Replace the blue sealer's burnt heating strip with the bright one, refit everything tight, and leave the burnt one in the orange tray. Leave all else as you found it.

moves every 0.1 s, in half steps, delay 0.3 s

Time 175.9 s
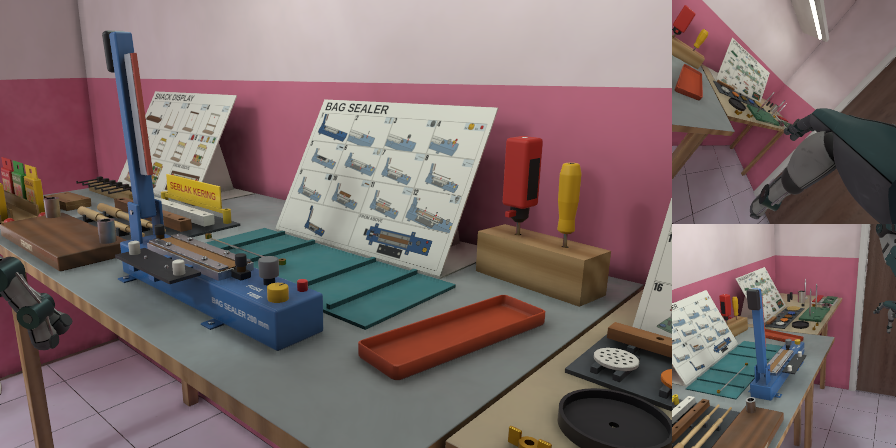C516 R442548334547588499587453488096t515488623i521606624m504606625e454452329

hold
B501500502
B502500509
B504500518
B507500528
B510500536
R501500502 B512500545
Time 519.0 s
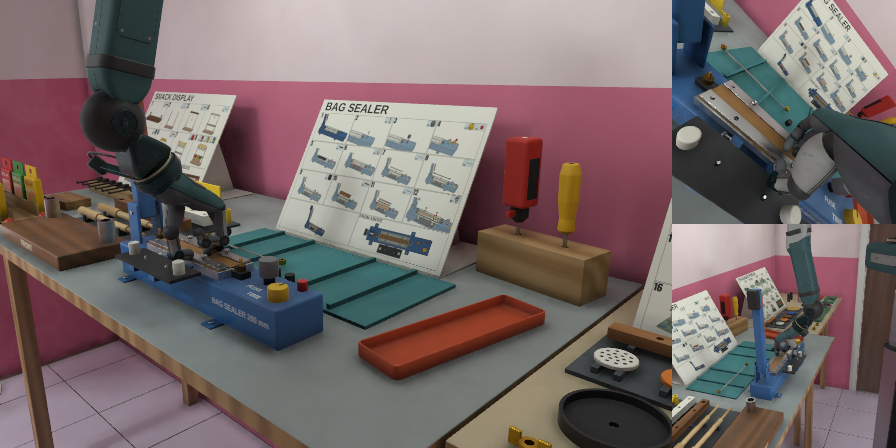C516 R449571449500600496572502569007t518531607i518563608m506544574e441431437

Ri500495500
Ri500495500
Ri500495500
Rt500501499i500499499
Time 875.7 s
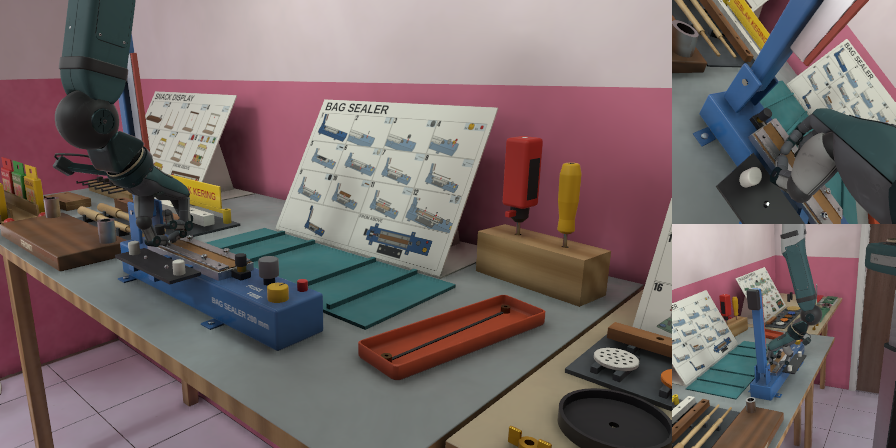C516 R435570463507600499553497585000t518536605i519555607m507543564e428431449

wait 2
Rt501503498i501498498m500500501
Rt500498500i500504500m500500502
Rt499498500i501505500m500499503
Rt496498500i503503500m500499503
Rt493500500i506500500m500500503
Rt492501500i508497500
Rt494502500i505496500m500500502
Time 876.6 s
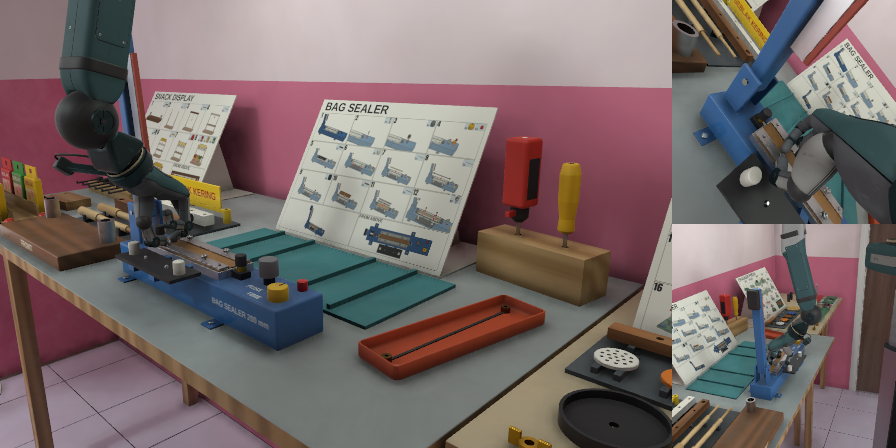C516 R435570463507600499553497585002t517534605i519559607m507544565e428431449

Rt499504500i501495500
Rt503507499i496493498
Rt506508498i495492497m500500501
Rt506505498
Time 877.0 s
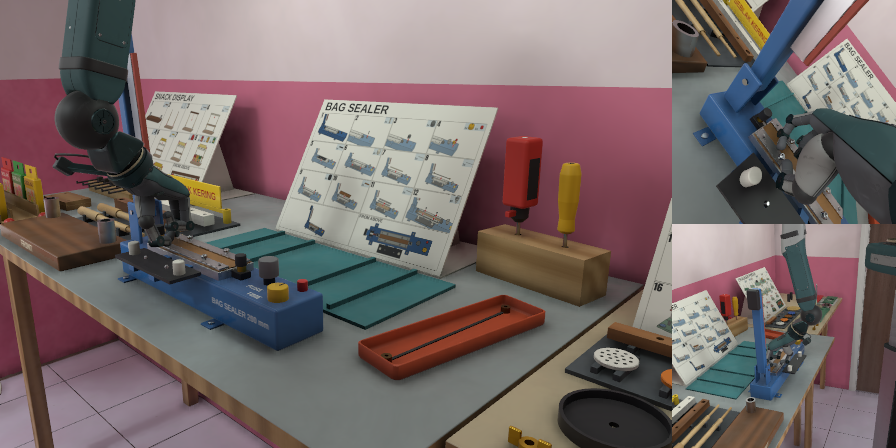C516 R435570463507600499553497585000t509536605i527555607m507544568e428431449

hold
hold
Rt506505497i497495497
Rm500500501
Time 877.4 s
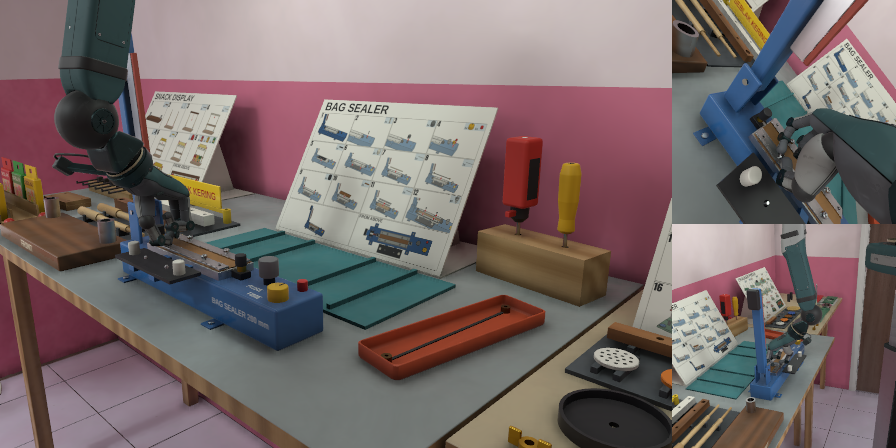C516 R435570463507600499553497585000t511538606i524553607m507544569e428431449

Rt507506497i497496497
Rt506506496
Rt506507496i498495496
hold
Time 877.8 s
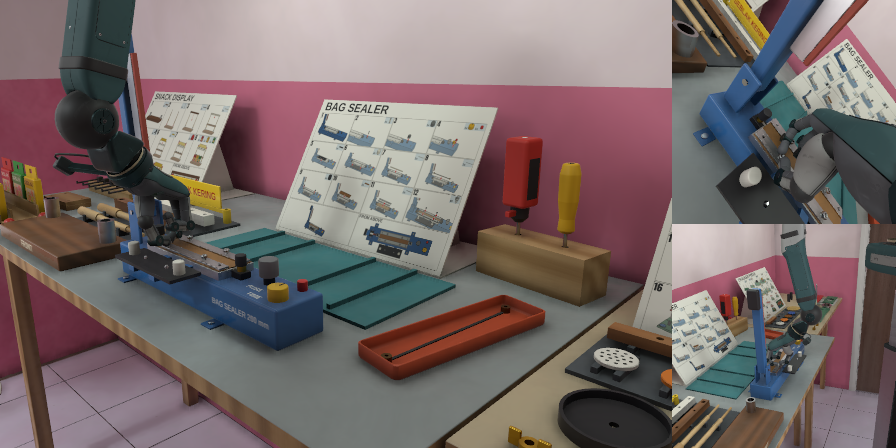C516 R435570463507600499553497585000t514537606i522553608m507544569e428431449

Rt502499500i498502500
R500500500t502498499i500504499
Rt501497499i499505499
Rt499498500i502504500
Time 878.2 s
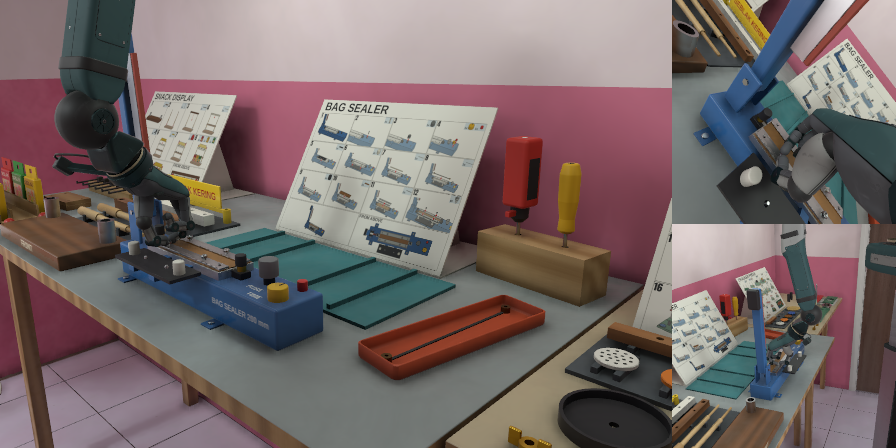C516 R435570463507600499553497585000t517536605i519555608m507544570e428431449

Rt494499500i505501500
Rt491501501i508498500
Rt491502501i507496500
Rt496503500i503495499
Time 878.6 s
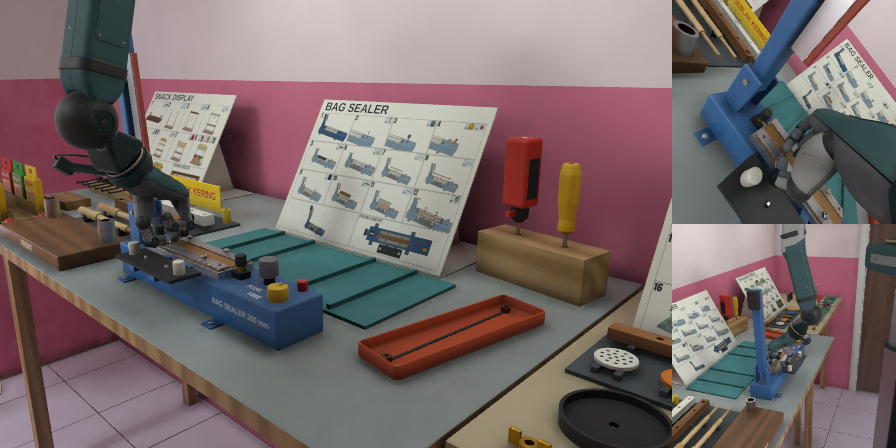C516 R435570463507600499553497585003t518534605i519560607m507544570e428431449

Rt502506499i499493499
Rt505508497i495492497
Rt506506498i495493497
Rt506505498
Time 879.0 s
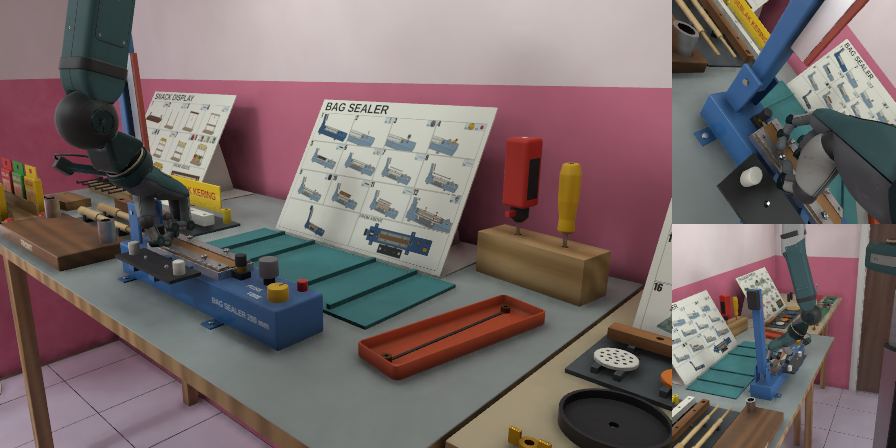C516 R435570463507600499553497585000t509536605i527555607m507544570e428431449

Ri498495497
Rt506505497
Ri498495497
Rt505506497
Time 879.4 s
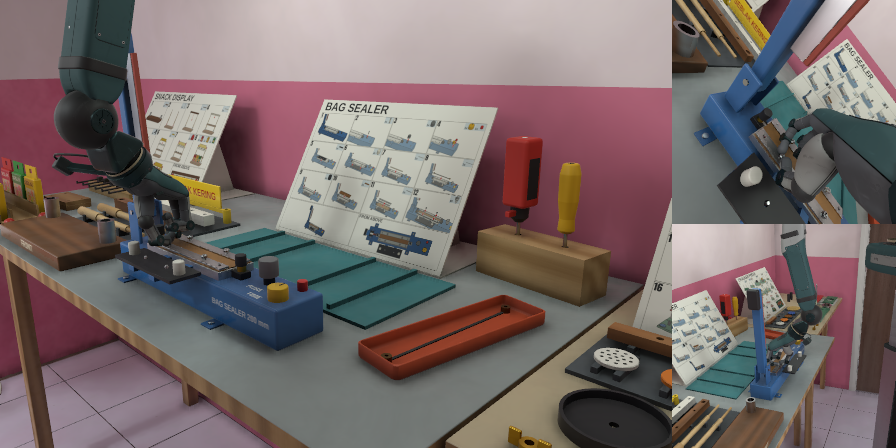C516 R435570463507600499553497585000t512538606i523554608m507544570e428431449

Rt505506496i497495496
Rt505506496
Rt505506497
Rt503499500i500500499
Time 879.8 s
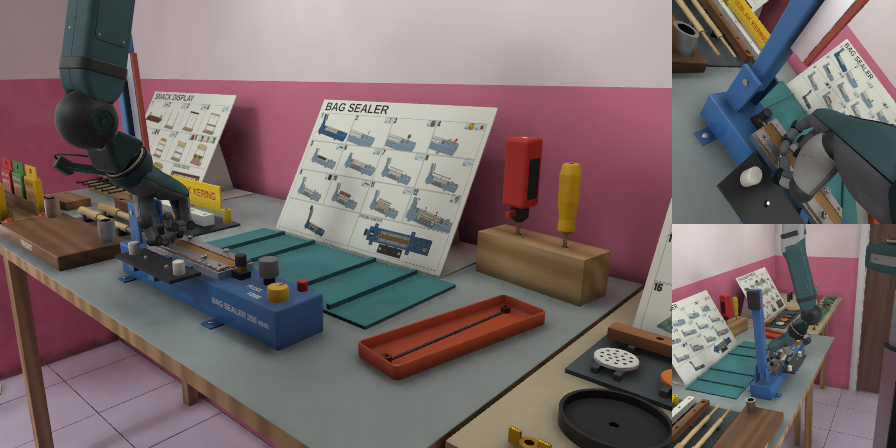C516 R435570463507600499553497585000t515537605i521554608m507544570e428431449

Rt503498500i500503499
Rt502497500i500505500
Rt499498500
Rt495499500i504502500
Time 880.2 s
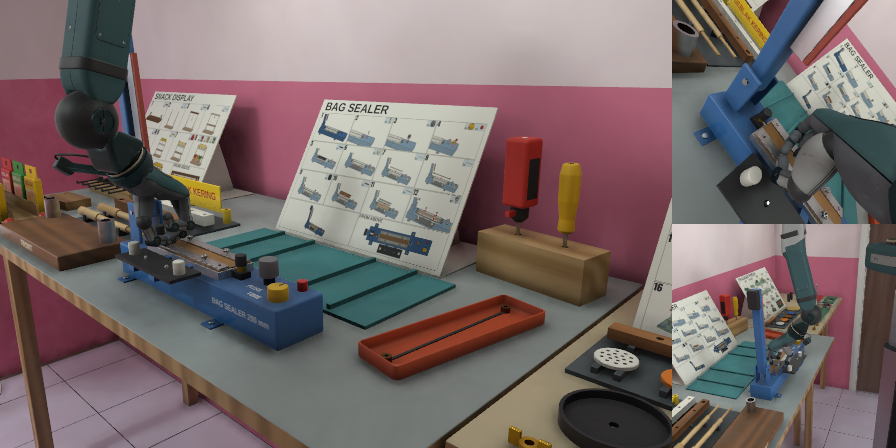C516 R435570463507600499553497585000t518536605i519555608m507544570e428431449

Rt492501500i507499500
Rt491502500i508497499
Rt494502500i505496499
Rt499504500i500494499
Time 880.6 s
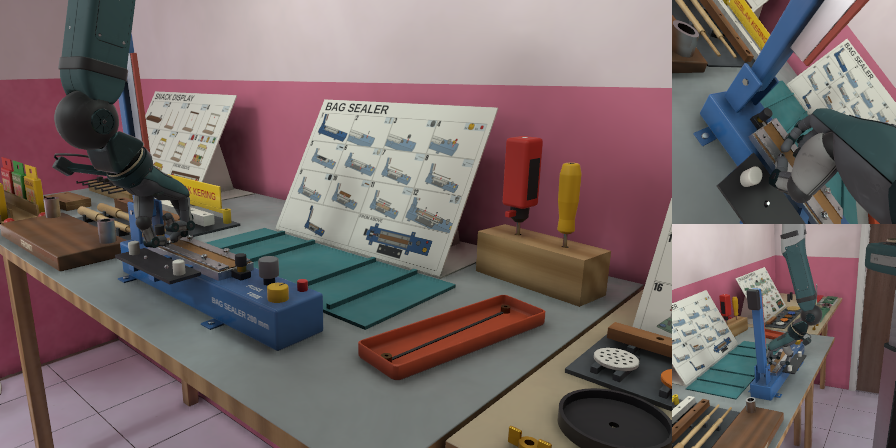C516 R435570463507600499553497585003t516534605i521560608m507544570e428431449

Rt504507499i496492498
Rt506509497i495491497
Rt506505498i497494498
Ri497494497
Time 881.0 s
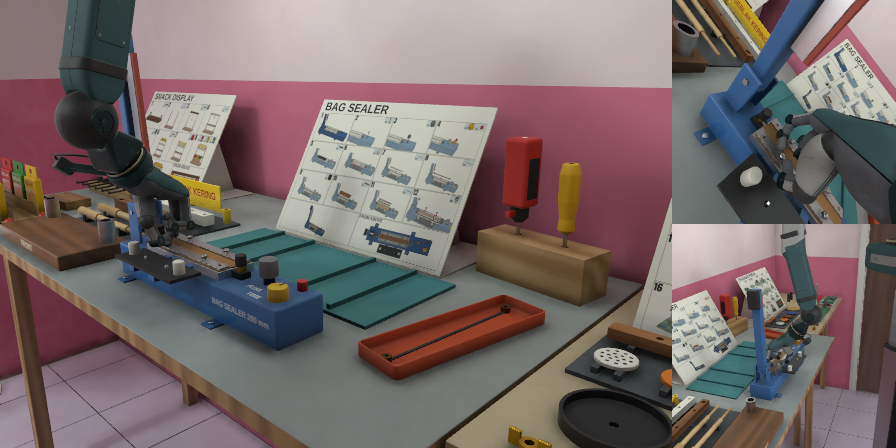C516 R435570463507600499553497585000t510537605i526554607m507544570e428431449

Rt506505497
Ri496495496
Rt506506496i496495496
Ri496495496
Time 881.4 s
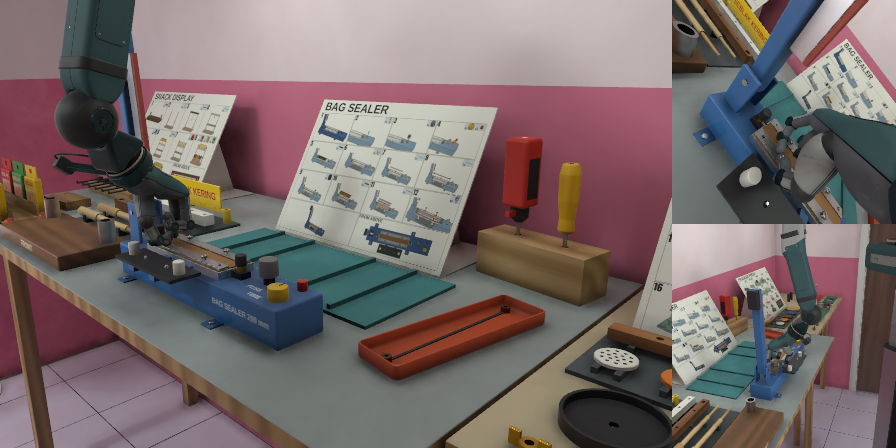C516 R435570463507600499553497585000t513537606i525553608m507544570e428431449

Ri497494496
Rt504507497
hold
Rt502499500i500501499
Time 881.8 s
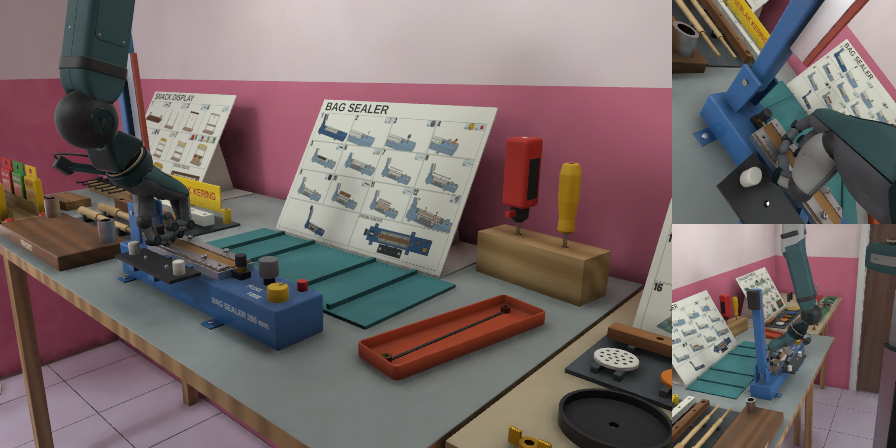C516 R435570463507600499553497585000t517537605i520555608m507544570e428431449

Rt502497499i500504499
Rt501497499i500505499
Rt497498500i502503500
Rt493500500i506500500
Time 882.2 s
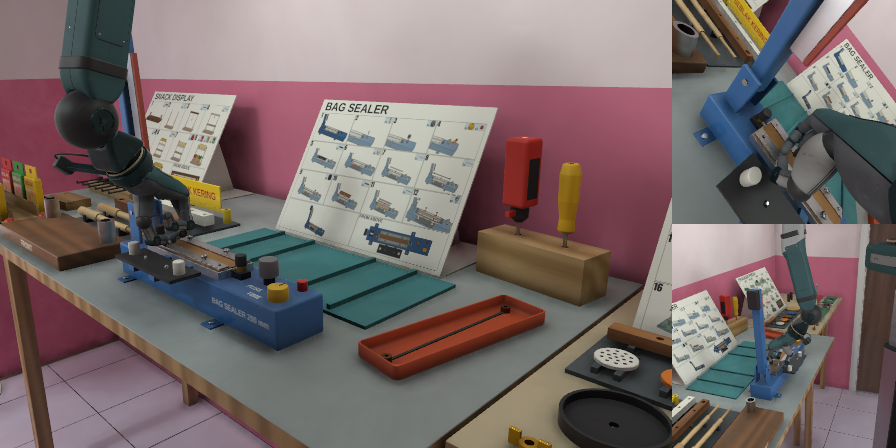C516 R435570463507600499553497585000t519536605i519556607m507544570e428431449

Rt490501500i508497500
Rt492502500i506496500
Rt497503500i502495499
Rt503506499i498493498
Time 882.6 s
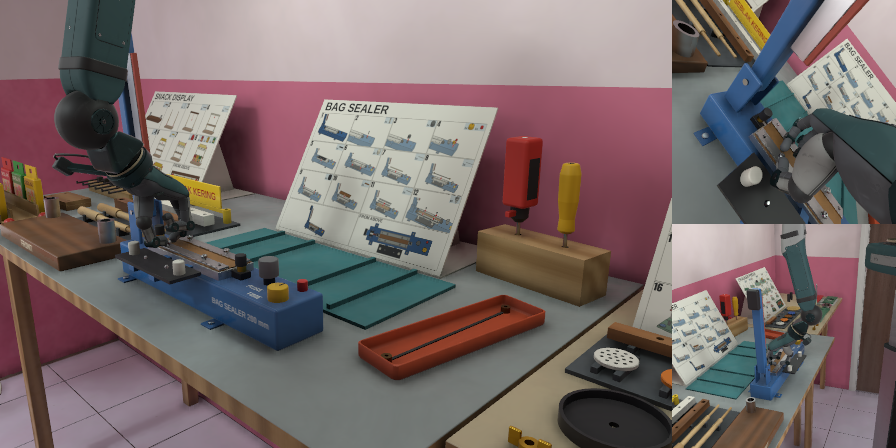C516 R435570463507600499553497585002t515534605i523559607m507544570e428432449

Rt506508498i495492497
Rt506506499
hold
Rt505505498
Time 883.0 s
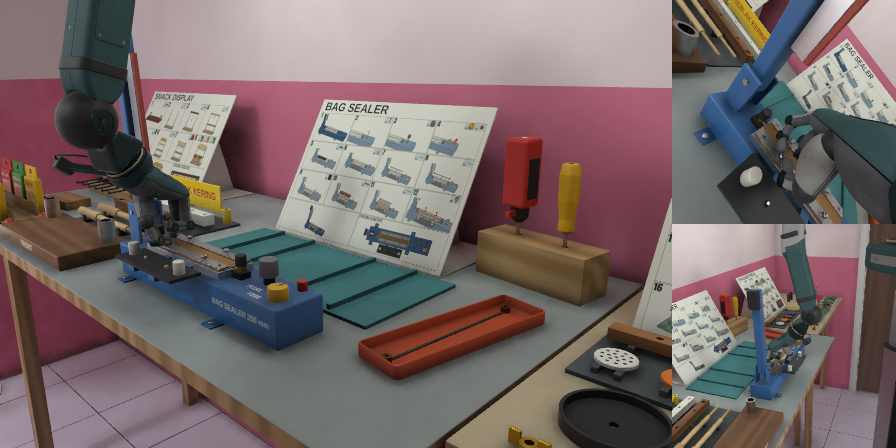C516 R435570463507600499553497585000t511538605i526553606m507544570e428431449

Rt505505497
Rt505506497i497494496
Rt506506497
Ri497494496
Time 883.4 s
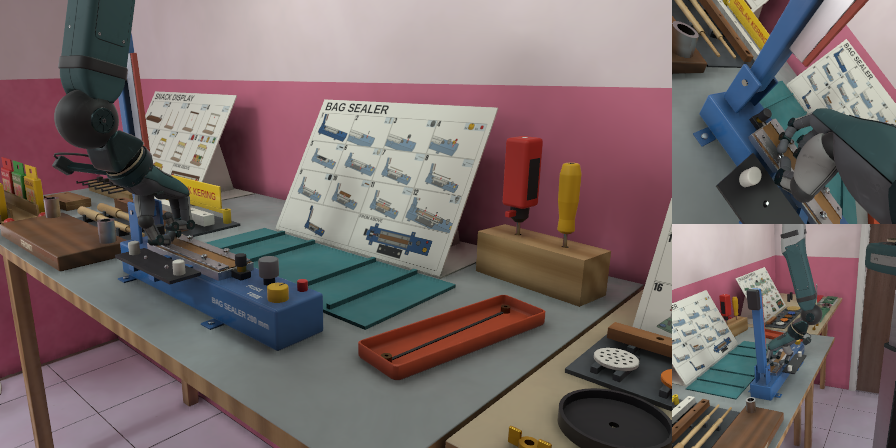C516 R435570463507600499553497585000t513537606i524554608m507544570e428431449

Rt506506496
hold
Rt502499499i499500499
Rt502498499i500503499
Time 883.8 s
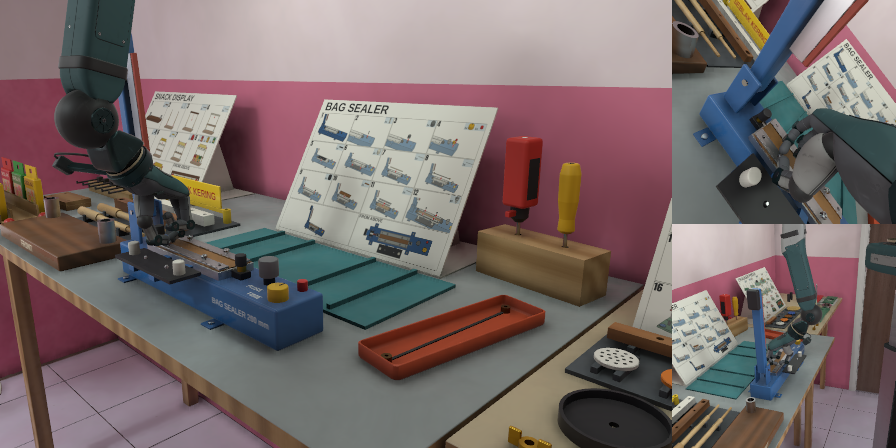C516 R435570463507600499553497585000t516537606i520555608m507544570e428431449

Rt501497499i499505499
Rt499498500i501504500
Rt495499500i505502500
Rt492501501i508498500
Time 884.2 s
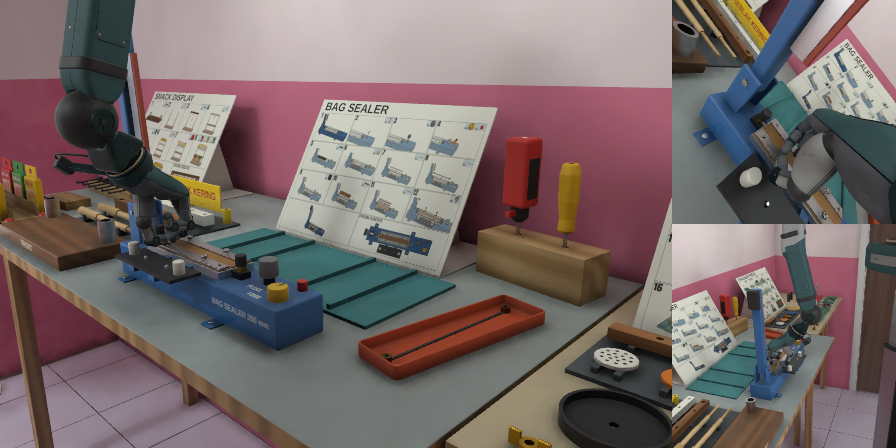C516 R435570463507600499553497585001t519535604i519557607m507544570e428431449

Rt491502501i508497500
Rt495503501i504496500
Rt500505499i499494499
Rt504508498i495491497
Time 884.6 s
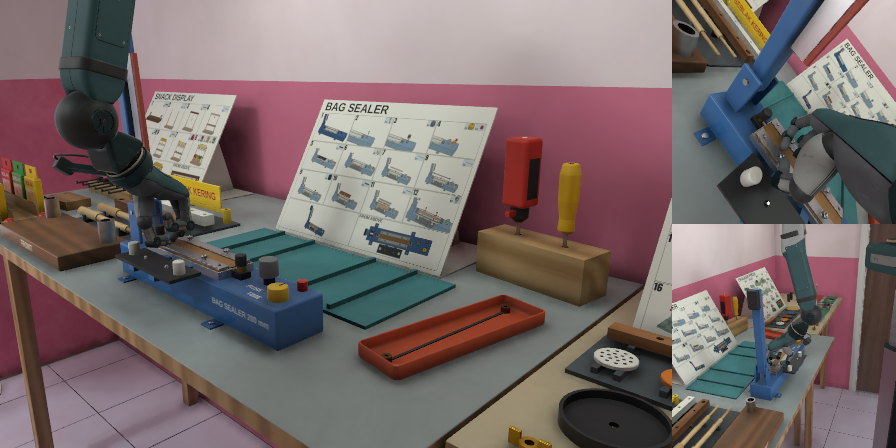C516 R435570463507600499553497585002t513534605i525559607m507544570e428431449

Rt506508498i495491497
Rt506505498i497494497
Ri496495497
Rt506505497i496495496
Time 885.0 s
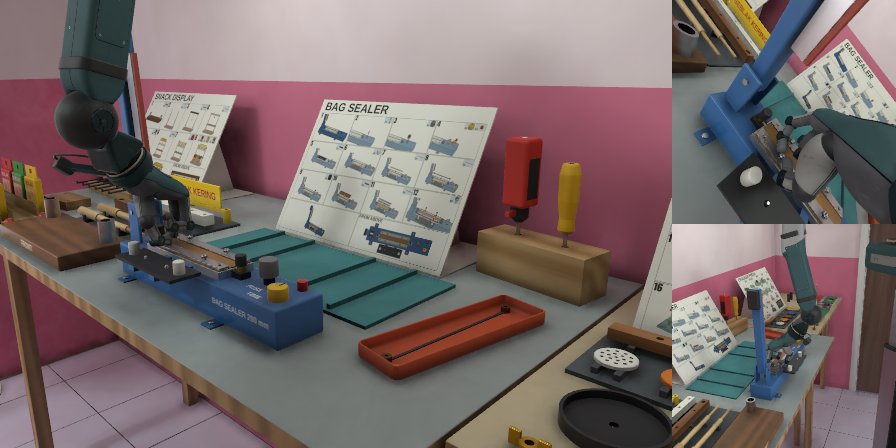C516 R435570463507600499553497585000t510538605i525553607m507544570e428431449

Rt506505497
Rt505506496i497494496
Rt506506496
hold
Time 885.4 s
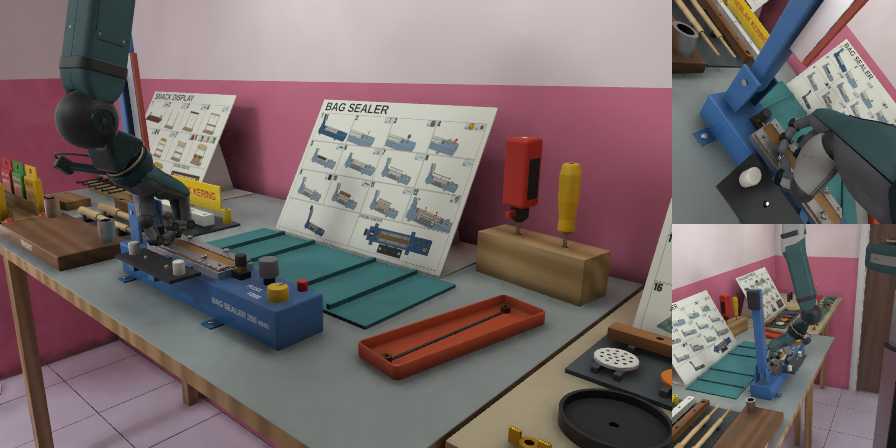C516 R435570463507600499553497585000t513537606i523554608m507544570e428431449

Rt506507496i500494496
Ri500494496
Rt502499500i499502499
Rt502497500i499505499
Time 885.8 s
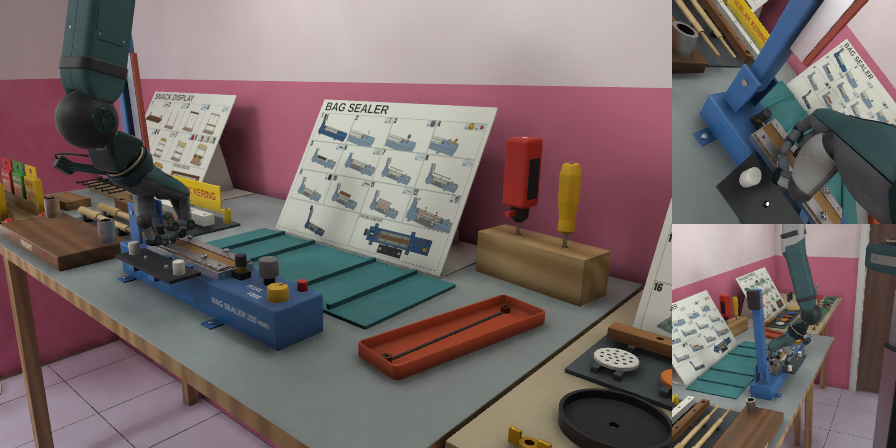C516 R435570463507600499553497585000t517536605i520555608m507544570e428431449

Rt500497500
Rt496498500i503503500
Rt492500500i507499500
Rt490501500i508497500
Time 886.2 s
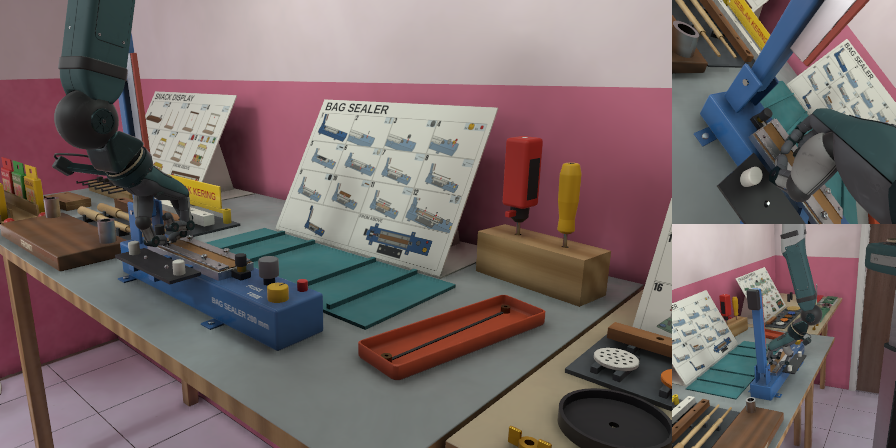C516 R435570463507600499553497585001t519535605i519558607m507544570e428431449

Rt493502500i506496500
Rt498504500i501495499
Rt504507499i497492498
Rt506509498i495491497
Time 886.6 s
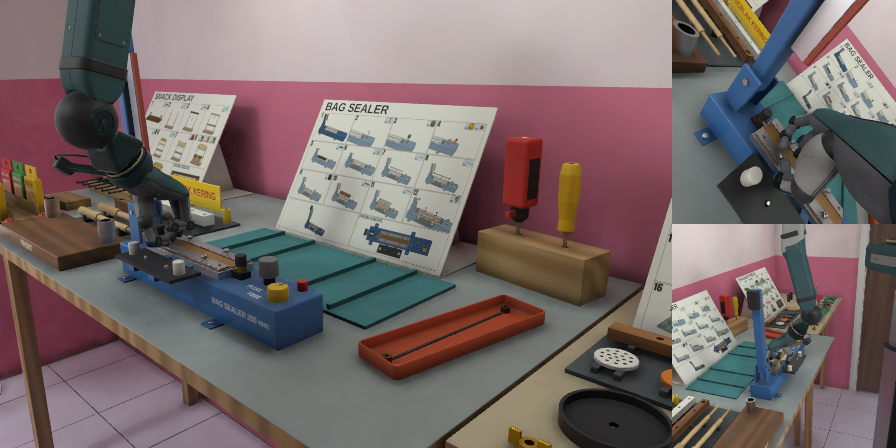C516 R435570463507600499553497585001t510535605i526558607m507544570e428431449

Rt506505499
Rt506505498i496495497
Rt506505497
Rt506505497
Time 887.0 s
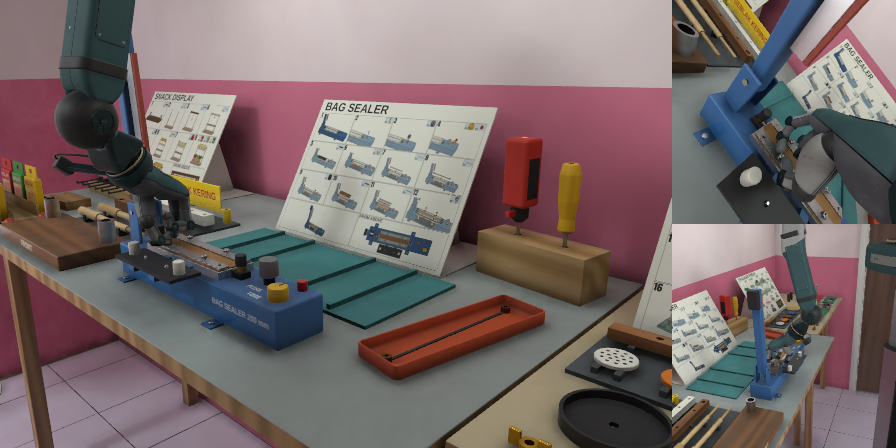C516 R435570463507600499553497585000t511538606i525553608m507544570e428431449

Rt505506496i497494496
Rt506506496
Ri498494496
Rt505507496i499494496
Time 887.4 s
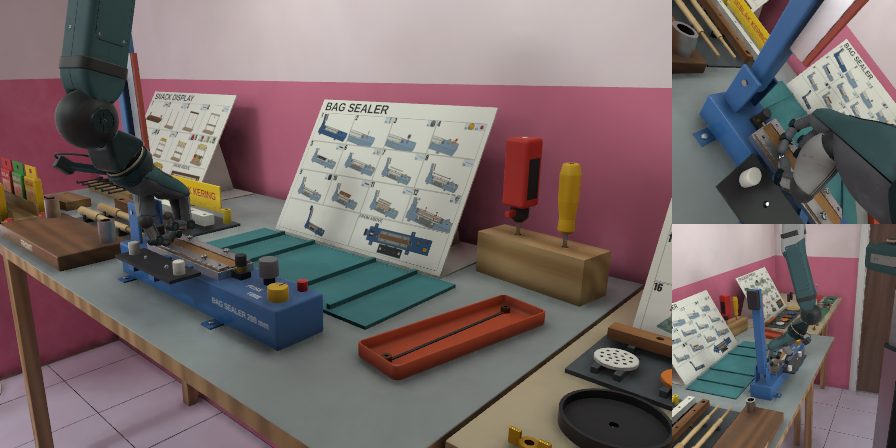C516 R435570464507600499553497585000t514537606i523554608m507544570e428431449

hold
Rt502499500i499501499
Rt502498499i500504499
Rt501497500i499505499
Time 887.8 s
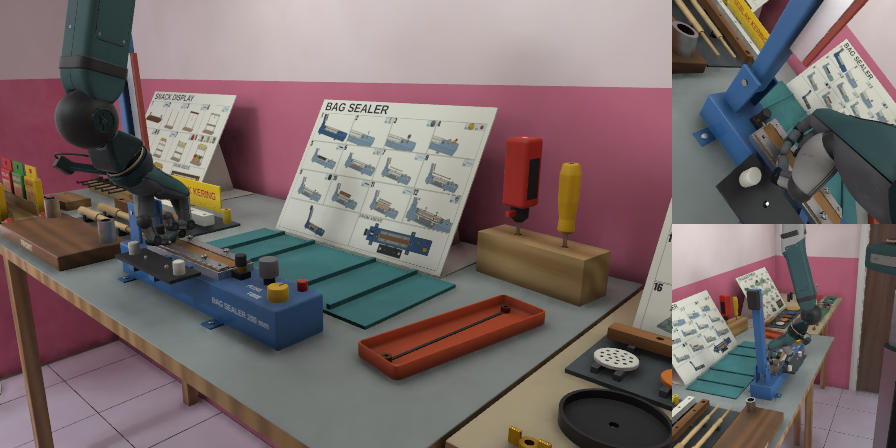C516 R435570463507600499553497585000t517536605i519555608m507544570e428431449

Rt498498500i502504500
Rt493499500i505501500
Rt491501500i508498500
Rt491502500i507496500
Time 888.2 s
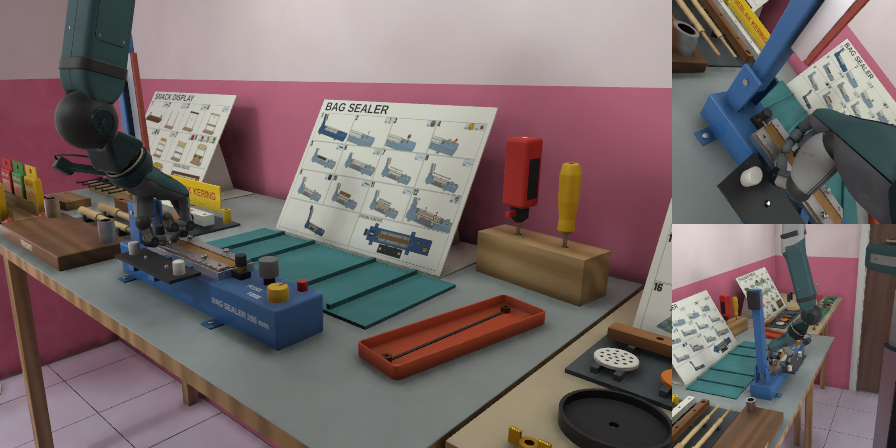C516 R435570463507600499553497585002t519534605i519560607m507544570e428431449

Rt496503500i503495499
Rt501506499i498493498
Rt505508498i495491497
Rt507506499
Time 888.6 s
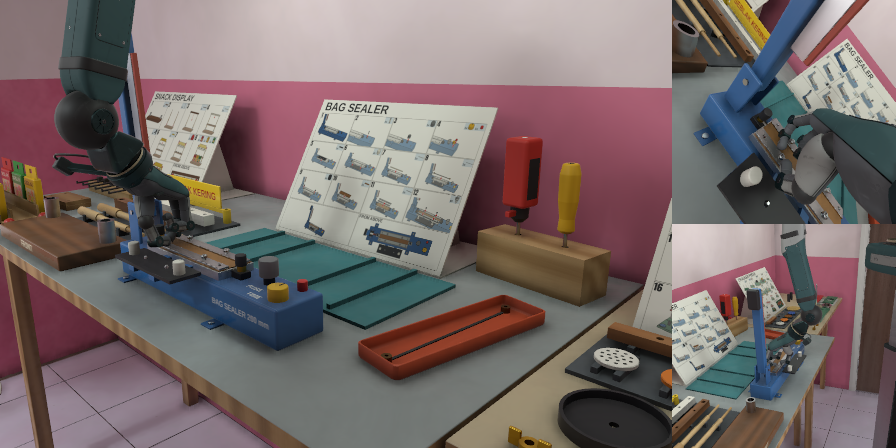C516 R435570463507600499553497585000t509535605i527557607m507544570e428431449

hold
Rt506505498i497495497
Rt506505497
Rt506505496
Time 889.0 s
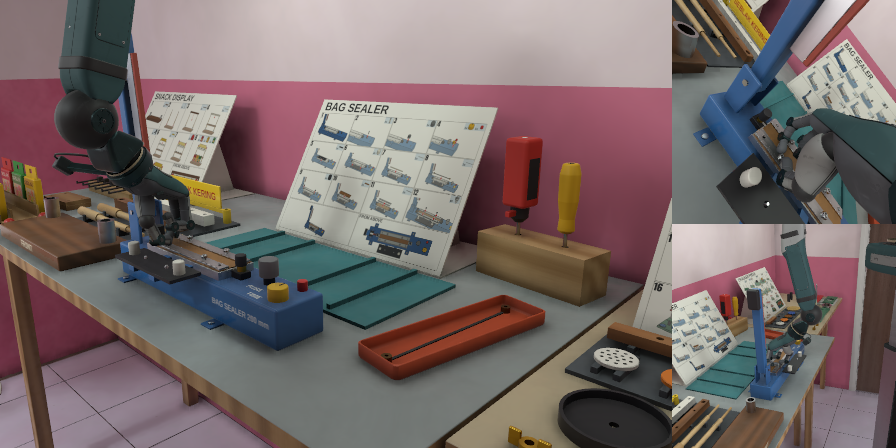C516 R435570463507600499553497585000t511538606i524553607m507544570e428431449

Rt506506496i497494496
Rt507506496
Ri498494496
hold
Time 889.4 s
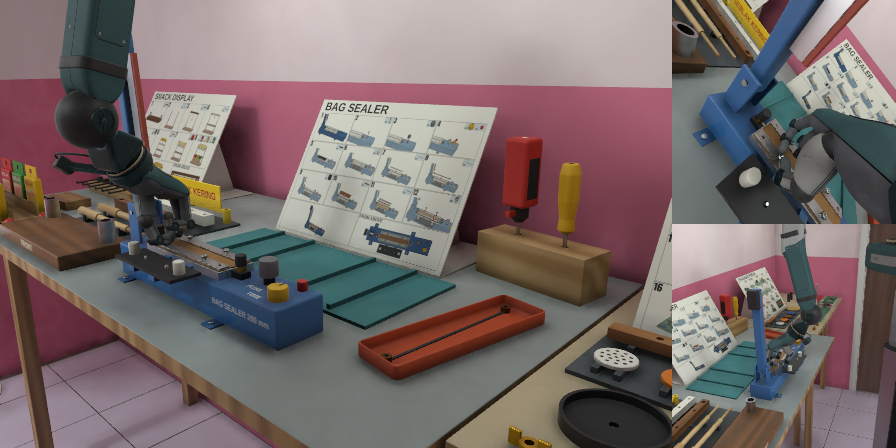C516 R435570464507600499553497585000t513537606i523554608m507544570e428431449

Rt502500500i500500499
Rt502499499i500503499
Rt502497499i499505499
Rt500497500i501504500
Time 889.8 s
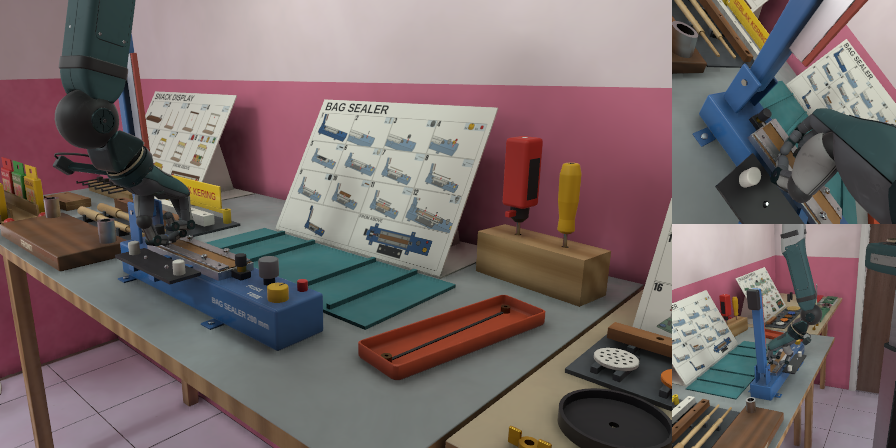C516 R435570463507600499553497585000t517536605i519555608m507544570e428431449

Rt496498500i504502500
Rt492501500i507499500
Rt491502500i508497500
Rt494503500i505496500
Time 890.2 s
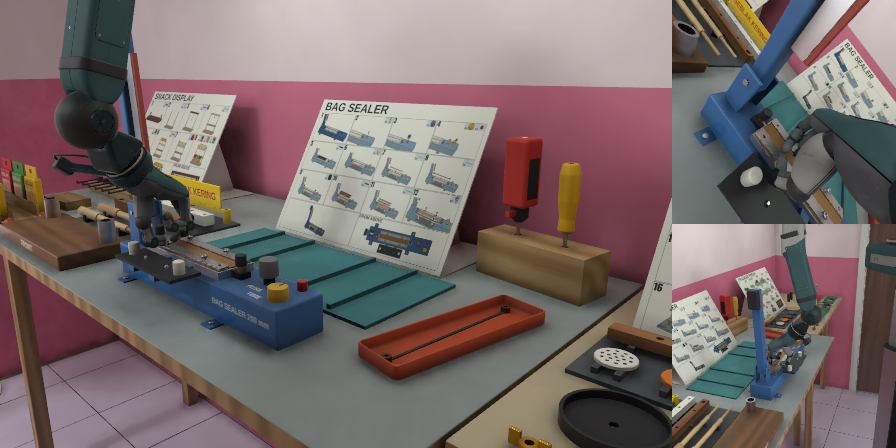C516 R435570463507600499553497585003t519534605i519559607m507544570e428431449

Rt499504499i500494499
Rt504507499i496492498
Rt506508498i495492497
Rt505505499
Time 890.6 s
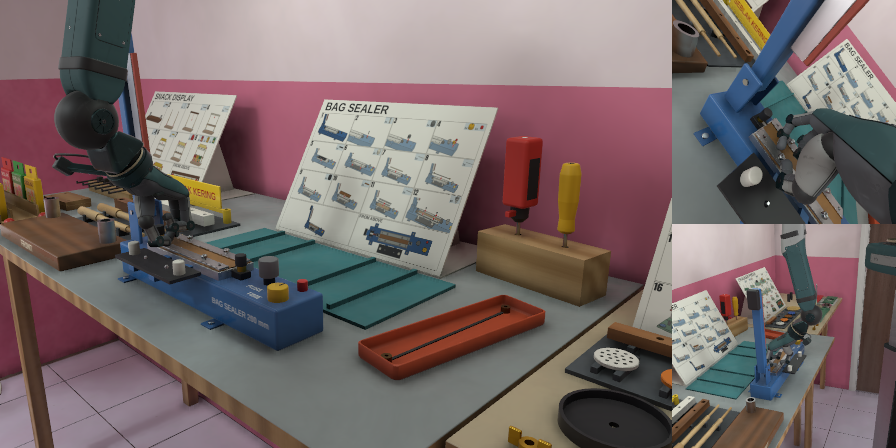C516 R435570463507600499553497585000t509536605i527556607m507544570e428431449

Rt506505498
hold
Rt506506497i497495497
Ri496495496
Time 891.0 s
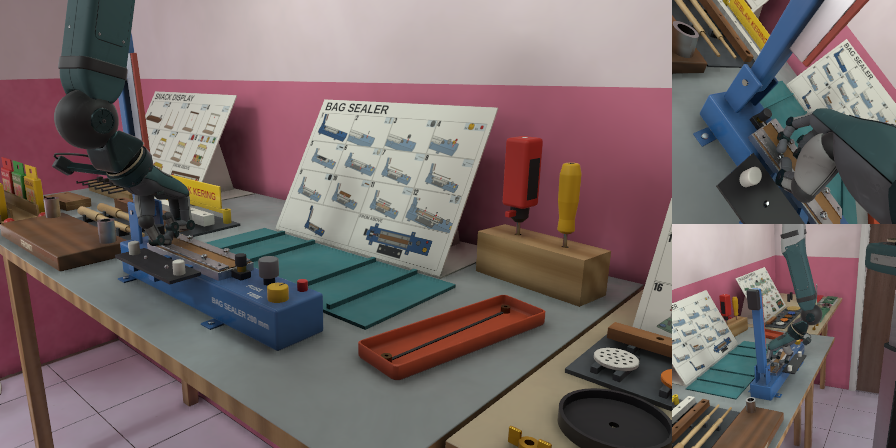C516 R435570463507600499553497585000t512537606i525553608m507544570e428431449

Rt506506496
Ri497494496
Rt505507496
hold
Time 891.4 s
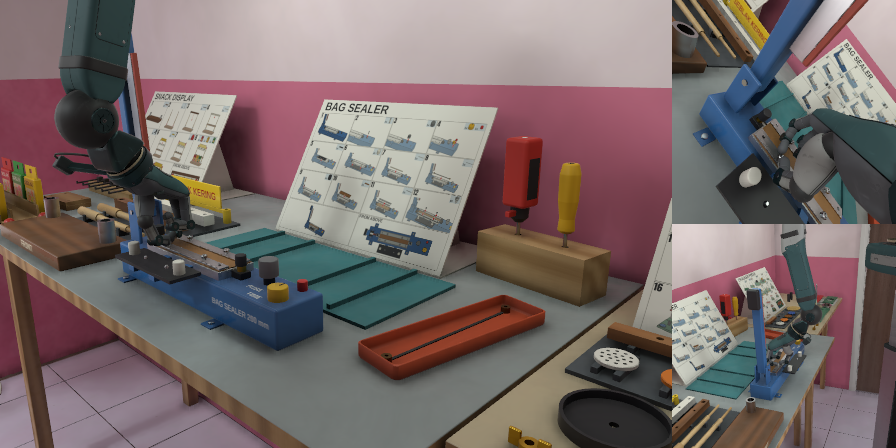C516 R435570463507600499553497585000t515537606i522555608m507544570e428431449

Rt502499499i500502499
Rt502498499i500505499
Rt501497500
Rt497498500i502503500
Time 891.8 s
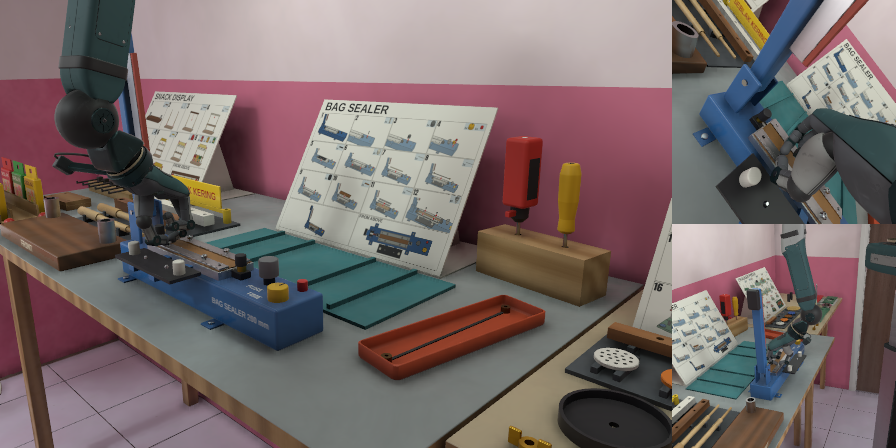C516 R435570463507600499553497585000t518536606i519555608m507544570e428431449

Rt493499500i506500500
Rt490501500i508497500
Rt492502500i506496500
Rt497504500i502495500
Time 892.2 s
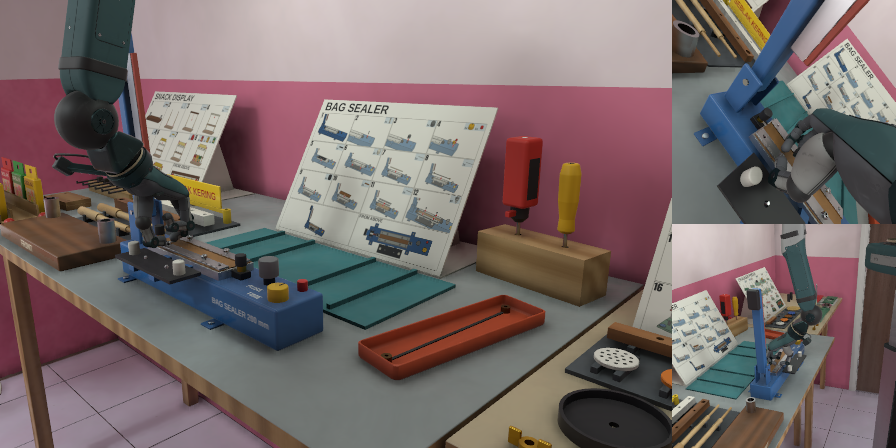C516 R435570463507600499553497585003t518534605i520560607m507544570e428431449

Rt503506499i498493499
Rt506508498i495492497
Rt506506498
hold
